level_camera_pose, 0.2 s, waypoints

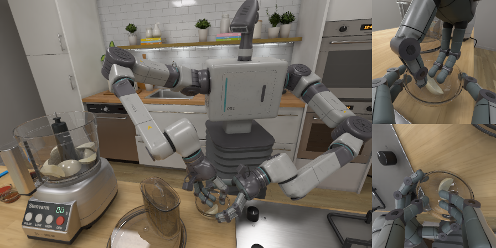R 75 428 438, 41 91 -9, -78 40 49, 18, tips 0 -18 145, 12 18 147, -12 17 147. L 70 441 443, -90 37 -21, -23 0 97, 97, tips 0 58 146, 12 -59 147, -12 -54 146. Camera 1391, -1 37 93, 100 4 0
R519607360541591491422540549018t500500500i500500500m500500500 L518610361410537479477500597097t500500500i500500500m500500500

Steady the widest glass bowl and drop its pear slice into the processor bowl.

R518607360527596492420527554018 L518610361410537479477500597082t500495500i500507501m500500501
